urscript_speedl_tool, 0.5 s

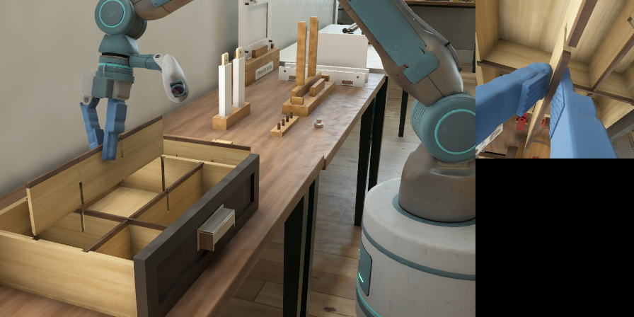R -240 353 963, -12 94 -31, 93 -1 -38, 5. Base. Camera 1328, 0 35 94, 100 0 0

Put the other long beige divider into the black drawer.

speedl(in_tool([0.030, 0.002, 0.082, 0.00, 0.00, 0.00]), a=5)
rq_move(255)
set_base([0.000, 0.000, 0.000])
